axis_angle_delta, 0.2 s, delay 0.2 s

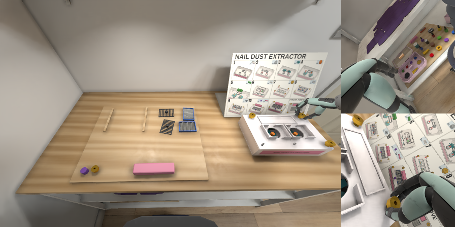R 545 -584 879, 0 0 -100, 88 47 0, 17, tips 12 23 104, 20 53 106, 5 52 105. L 70 331 469, 0 0 -100, -100 0 0, 81, tips 13 10 103, 18 -89 104, 3 -89 105. Base. Head 0 38. Camera 174 -1 1311, 66 0 -75, 0 -100 0

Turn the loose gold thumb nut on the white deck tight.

right position: 0.0 -0.1 0.0; rotation: -0.02 0.03 -1.00 20.2; gripper: 0.0; thumb: 0.4 3.2 -1.4; index: -0.3 -1.7 -0.7; middle: -0.1 -1.4 -0.7
left position: 0.0 0.0 0.0
base: 0.0 0.0 0.0
